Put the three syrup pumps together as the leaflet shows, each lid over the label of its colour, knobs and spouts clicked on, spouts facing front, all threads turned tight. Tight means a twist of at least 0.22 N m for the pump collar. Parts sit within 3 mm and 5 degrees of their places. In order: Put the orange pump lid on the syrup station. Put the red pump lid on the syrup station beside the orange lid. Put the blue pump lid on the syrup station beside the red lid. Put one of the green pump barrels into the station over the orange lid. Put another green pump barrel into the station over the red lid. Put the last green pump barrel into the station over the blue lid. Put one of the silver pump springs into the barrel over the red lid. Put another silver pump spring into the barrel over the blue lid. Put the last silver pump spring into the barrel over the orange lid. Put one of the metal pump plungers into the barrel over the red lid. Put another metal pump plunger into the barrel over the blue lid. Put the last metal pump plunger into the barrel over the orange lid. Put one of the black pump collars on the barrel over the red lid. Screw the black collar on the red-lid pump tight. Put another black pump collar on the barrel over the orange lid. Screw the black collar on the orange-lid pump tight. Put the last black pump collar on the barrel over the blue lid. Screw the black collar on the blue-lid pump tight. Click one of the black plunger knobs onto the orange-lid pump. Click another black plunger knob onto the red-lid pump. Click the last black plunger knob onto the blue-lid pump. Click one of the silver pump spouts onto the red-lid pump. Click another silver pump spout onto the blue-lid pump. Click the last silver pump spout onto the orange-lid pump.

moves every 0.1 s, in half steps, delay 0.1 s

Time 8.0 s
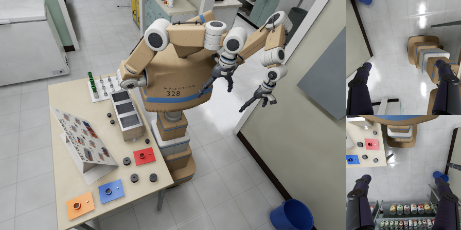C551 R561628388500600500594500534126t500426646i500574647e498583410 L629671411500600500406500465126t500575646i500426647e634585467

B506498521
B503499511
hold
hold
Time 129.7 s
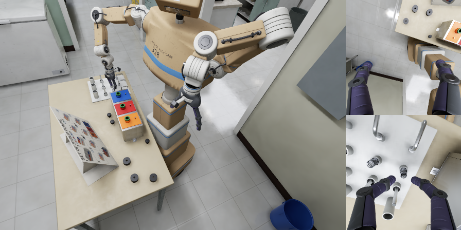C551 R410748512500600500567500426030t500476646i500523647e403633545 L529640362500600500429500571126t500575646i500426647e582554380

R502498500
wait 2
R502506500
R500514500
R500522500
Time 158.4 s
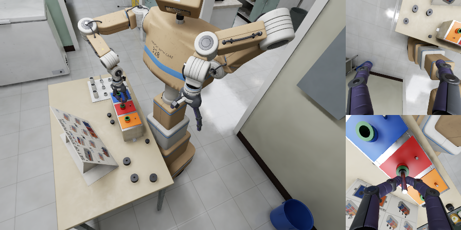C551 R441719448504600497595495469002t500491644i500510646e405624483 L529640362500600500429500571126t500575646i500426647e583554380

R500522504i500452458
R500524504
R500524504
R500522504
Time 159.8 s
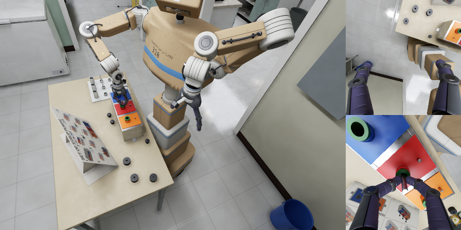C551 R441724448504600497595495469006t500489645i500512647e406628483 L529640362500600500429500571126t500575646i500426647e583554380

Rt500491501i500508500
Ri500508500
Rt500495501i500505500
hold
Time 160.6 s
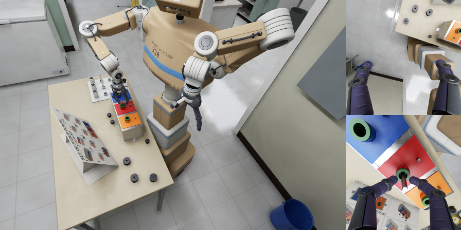C551 R441722448504600497595495469023t500480646i500520646e405627483 L529640362500600500429500571126t500575646i500426647e583554381

R487432523t500498500i500501500
R471450546
R456482568502500502500
R445510581
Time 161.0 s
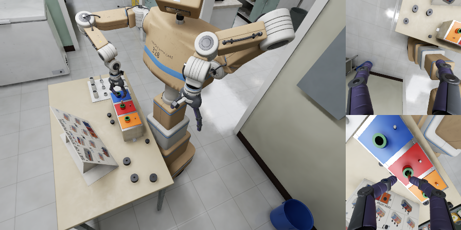C551 R437711455504600497595495469025t500479646i500520646e402618489 L529640362500600500429500571126t500575646i500426647e583554381

R439526587
R437534591
R439536591502500502500e490510602
R439536591
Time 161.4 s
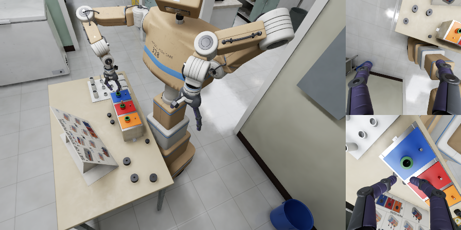C551 R422718475503600498595496469025t500478646i500520647e396621515 L529640362500600500429500571126t500575646i500426647e583554381

R437536589502500504500
R439534587
R439534589
R439534589500500502500
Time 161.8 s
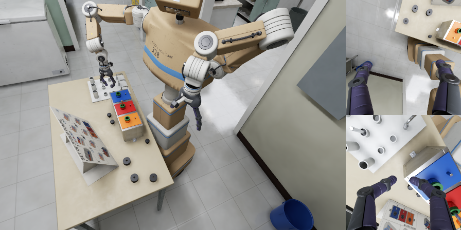C551 R409726493502600499595498469025t500478646i500520647e398623536 L529640362500600500429500571126t500575646i500426647e583554381

R439536591
R439534589502500504500
R439534587
R443536583
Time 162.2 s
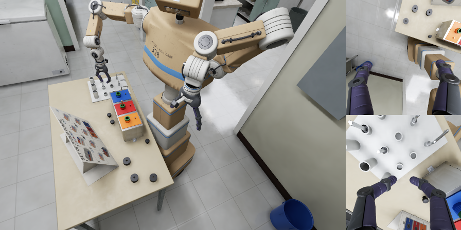C551 R395734512501600500595499469025t500478646i500520647e403624549 L529640362500600500429500571126t500575646i500426647e583554381

R452536573
R465532554
R480524529
R493512512
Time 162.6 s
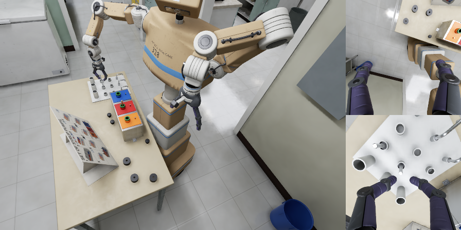C551 R387741523501600500595499469025t500478646i500520647e404625551 L529640362500600500429500571126t500575646i500426647e582554381

hold
R502496500500500502500
hold
hold
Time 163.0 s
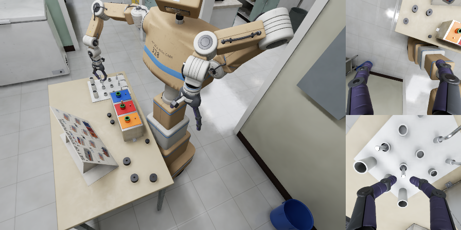C551 R386742524500600500595500469025t500478646i500520647e404626551 L529640362500600500429500571126t500575646i500426647e582554381

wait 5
R504496498
hold
R504496498
hold
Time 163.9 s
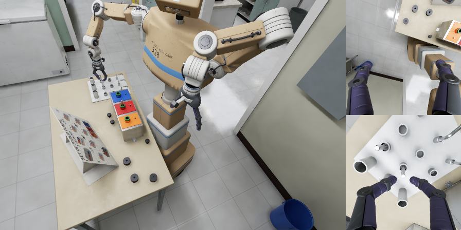C551 R387742524500600500595500469025t500478646i500520647e404626551 L529640362500600500429500571126t500575646i500426647e582554381

hold
R502506500
R502518500
R504528500
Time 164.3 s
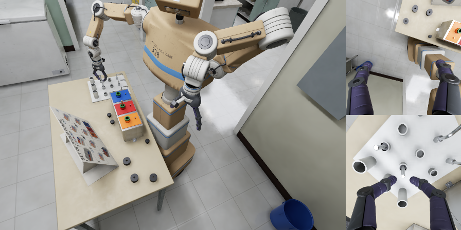C551 R387743523500600500595500469025t500478646i500520647e404627550 L529640362500600500429500571126t500575646i500426647e582554381

R504532498
R502536500
R502534502t500504500i500495500
R502528500
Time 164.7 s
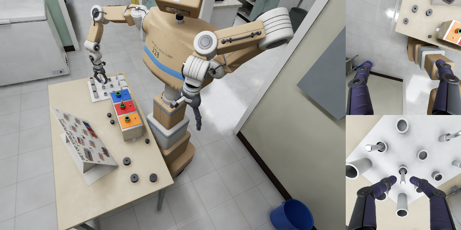C551 R387752523500600500595500469024t500479646i500520647e403632545 L529640362500600500429500571126t500575646i500426647e582554381

R502520500t500504500
R502508500t500504500i500495500
Rt500504500i500495500
Rt500504500i500495500
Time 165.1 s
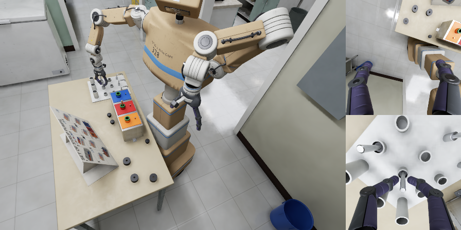C551 R387755523500600500595500469014t500484646i500515647e403635543 L529640362500600500429500571126t500575646i500426647e583554381

Rt500504500i500495500
Rt500504500i500495500
Rt500502500i500498500
Rt500504498i500493497
Rt500508496i500486493
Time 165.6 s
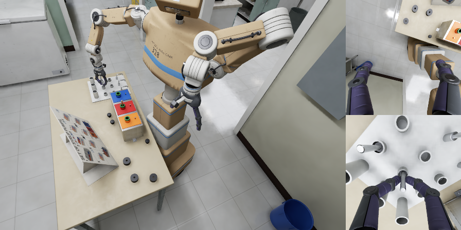C551 R387755523500600500595500469007t500487646i500511647e403635543 L529640362500600500429500571126t500575646i500426647e582554381

R502496500t500514493i500478488
R504482500t500522488i500468480
R506464496t500525486i500465476
R511444489i500464476
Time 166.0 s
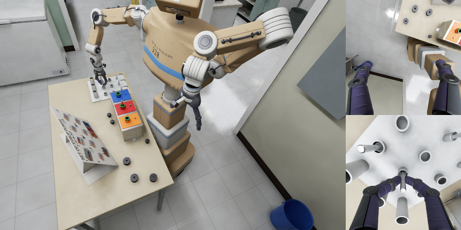C551 R387753523500600500595500469003t500489645i500509646e403632545 L529640362500600500429500571126t500575646i500426647e582554381

R519432479
R538430460
R555438443
R562440429
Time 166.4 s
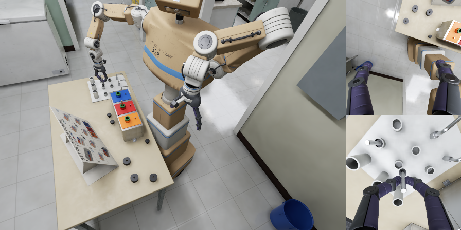C551 R391741519500600500595500469003t500489645i500509646e404627550 L529640362500600500429500571126t500575646i500426647e582554381

R562442427
R566444428
R564446429
R564444429
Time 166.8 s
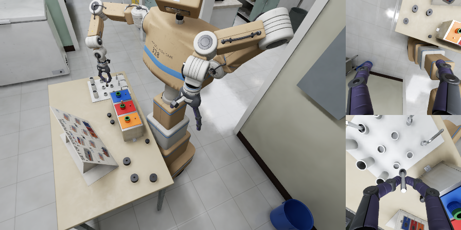C551 R404730504499600500595500469003t500489645i500509646e402625546 L529640362500600500429500571126t500575646i500426647e582554381

R566444428
R566444428
R564448427
R564460431e488478385
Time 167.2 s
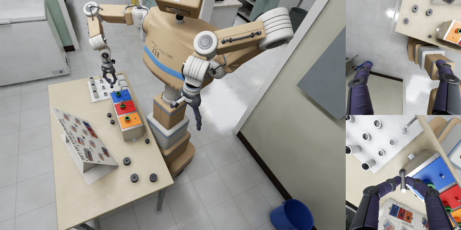C551 R419717487499600499595500470003t500489645i500509646e396623526 L529640362500600500429500571126t500575646i500426647e582554381

R560476437e496476386
R545494450e503488410
R528508471
R515508489
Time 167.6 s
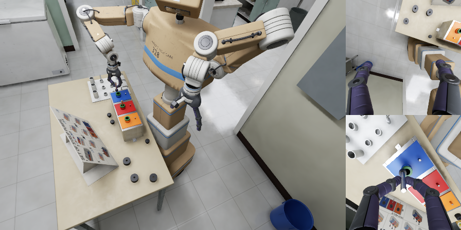C551 R429714475499600500595501469003t500489645i500509646e396621508 L529640362500600500429500571126t500575646i500426647e583554381

R504502500
hold
hold
hold
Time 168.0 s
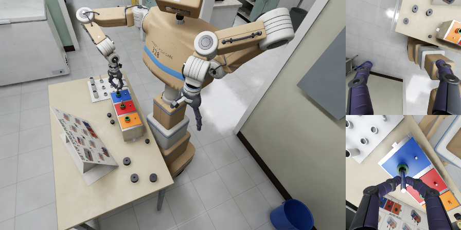C551 R430715474500600500595500469003t500489645i500509646e397621507 L529640362500600500429500571126t500575646i500426647e583554381

hold
hold
R500500504
hold
hold
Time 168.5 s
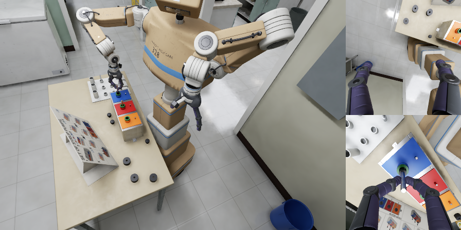C551 R430715475500600500595500469003t500489645i500509646e396621508 L529640362500600500429500571126t500575646i500426647e583554381

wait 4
R502500500
R504504500
R504506502
R502504502
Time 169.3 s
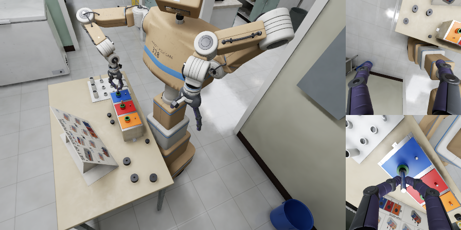C551 R430716474500600500595500469003t500489645i500509646e397622508 L529640362500600500429500571126t500575646i500426647e583554381

R502504502
R502504500
R502506500
R502506502
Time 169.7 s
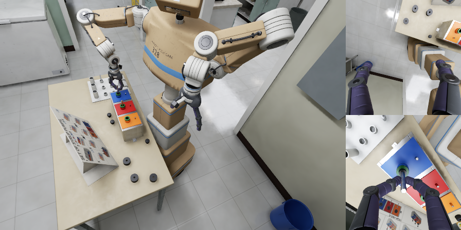C551 R430717474500600500595500469003t500489645i500509646e397623507 L529640362500600500429500571126t500575646i500426647e583554381

R502506502
hold
hold
hold
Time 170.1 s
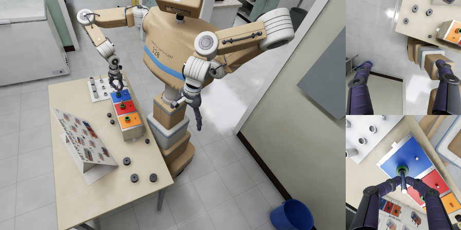C551 R430718474500600500595500469003t500490644i500509646e397624507 L529640362500600500429500571126t500575646i500426647e583554380

R498506504498500496500t500531480i500455464
R498510506494500494500t500533478i500453461
R498514506i500453460
R500520504498500498500
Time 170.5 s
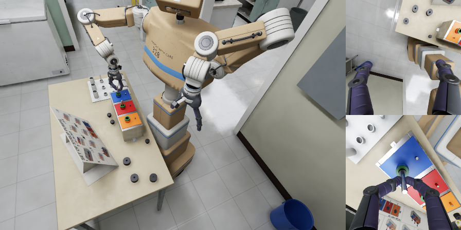C551 R430718474503600497595497469002t500490644i500509646e396624510 L529640362500600500429500571126t500575646i500426647e582554380

R500524504
R500526504
R500526504
R500526504
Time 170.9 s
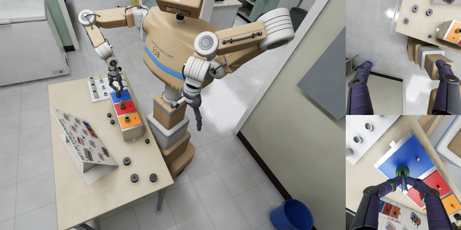C551 R430722474503600497595496470002t500491644i500509646e397627512 L529640362500600500429500571126t500575646i500426647e582554380

R502520504
R502516504
hold
hold
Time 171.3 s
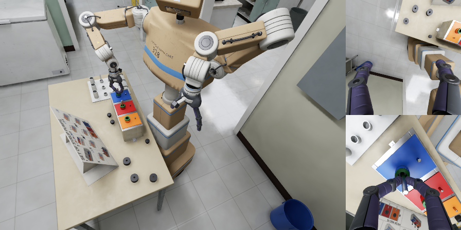C551 R430724474503600497595496470002t500491644i500509646e397628511 L529640362500600500429500571126t500575646i500426647e582554380

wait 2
R500502504
R500496504t500525485i500461472
R500496504t500509496i500484493
R500496504t500499500i500501500
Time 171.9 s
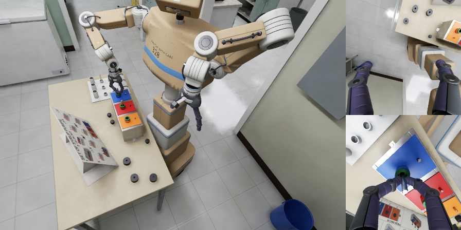C551 R430724474503600497595496470002t500490644i500509646e397628511 L529640362500600500429500571126t500575646i500426647e582554380

Rt500497500i500503500
Rt500495500i500504500
Rt500492501i500508500
Ri500509500
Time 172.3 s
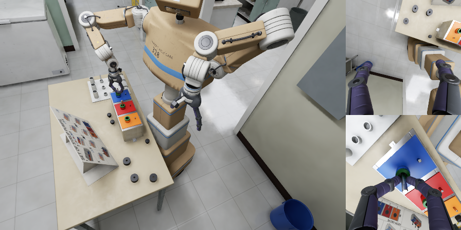C551 R429724475503600497595496469013t500485644i500514646e397628512 L529640362500600500429500571126t500575646i500426647e583554381

Ri500505500
hold
Rt500499501
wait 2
R509490515
R516484531t500499500i500501500
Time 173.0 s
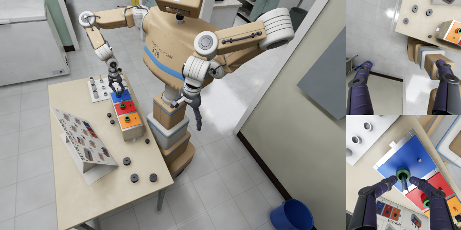C551 R430724475503600497595496469023t500480646i500520646e397628512 L529640362500600500429500571126t500575646i500426647e583554381

R525488559
R527498588502500502500
R514510605
R496516610
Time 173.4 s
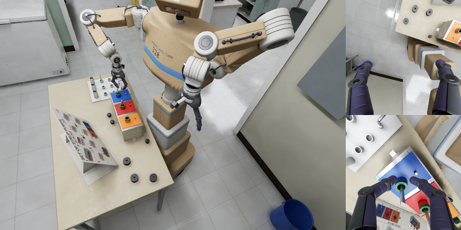C551 R434723489502600498595497470025t500479646i500520646e397629525 L529640362500600500429500571126t500575646i500426647e583554380

R472520605
R454520598
R439520591502500502500
R429518584
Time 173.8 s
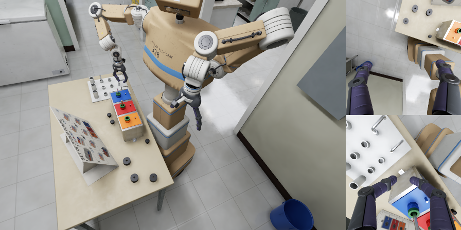C551 R427727510502600498595497469025t500479646i500521646e406625554 L529640362500600500429500571126t500575646i500426647e583554380

R424518574
R418518568
R412518563502500502500
R411518559
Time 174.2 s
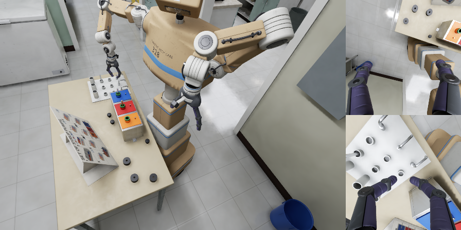C551 R410732525502600499595498469025t500479646i500521646e412621564 L529640362500600500429500571126t500575646i500426647e582554380

R407518557
R407518553500500504500
R413520547
R418524541e474514464
